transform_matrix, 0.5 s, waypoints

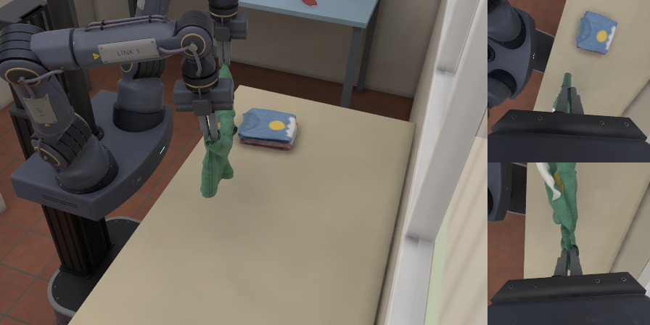R 456 -205 344, 10 3 -99, 95 28 10, 4. L 370 86 341, 0 0 -100, 96 28 0, 4. Base. Camera 802 -975 996, -25 71 -65, 94 35 2
right matrix: -0.281 0.955 0.097 0.456 0.960 0.280 0.033 -0.205 0.004 0.103 -0.995 0.344; gripper: 0.004
left matrix: -0.279 0.960 0.002 0.370 0.960 0.279 0.004 0.086 0.004 0.003 -1.000 0.341; gripper: 0.004
base: 0.000 0.000 0.000

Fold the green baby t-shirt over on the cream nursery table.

right matrix: -0.524 0.827 0.202 0.507 0.851 0.519 0.079 -0.163 -0.040 0.214 -0.976 0.348; gripper: 0.007
left matrix: -0.529 0.848 0.000 0.347 0.848 0.529 0.004 0.092 0.003 0.002 -1.000 0.352; gripper: 0.006
